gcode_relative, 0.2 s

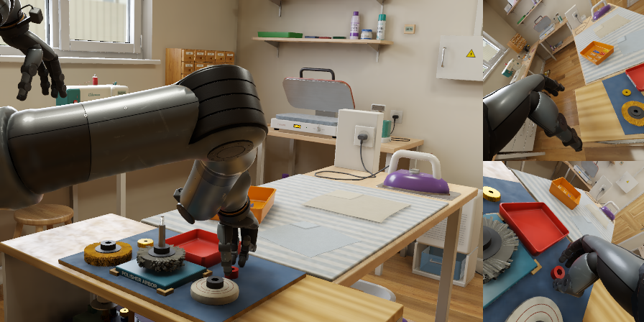R 627 -362 879, -1 0 -100, 100 -2 -1, 36, tips 17 21 123, 26 74 124, 6 73 124, -13 41 60. L 616 74 1192, 0 0 -100, -100 0 0, 96, tips 17 13 122, 29 -106 123, 6 -107 125, -18 -107 121. Camera -351 -669 1291, 94 29 -19, 30 -95 4

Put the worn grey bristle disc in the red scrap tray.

T1 G91 G1 X-0.3 Y1.0 Z33.6 A0.0 B0.0 C0.0 S38.9
T1 M100 (thumb) 0.0 -1.2 0.0
T1 M100 (ring) 0.1 -0.9 3.5
